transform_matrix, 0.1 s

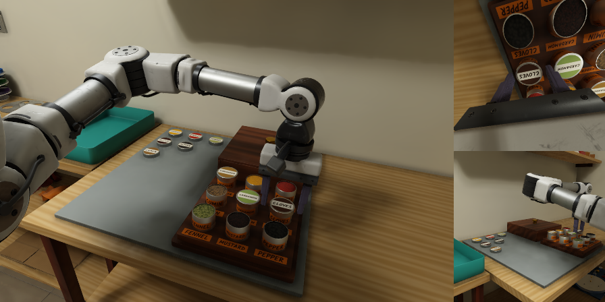R 567 -350 943, 0 0 -100, -1 100 0, 65. Base. Camera 104 -367 1302, 84 26 -48, 32 -94 5
matrix: -1.000 -0.012 -0.002 0.567 -0.012 1.000 0.004 -0.350 0.002 0.004 -1.000 0.943; gripper: 0.065
base: 0.000 0.000 0.000

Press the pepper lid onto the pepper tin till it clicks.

matrix: -1.000 -0.012 -0.002 0.578 -0.012 1.000 0.003 -0.336 0.001 0.003 -1.000 0.968
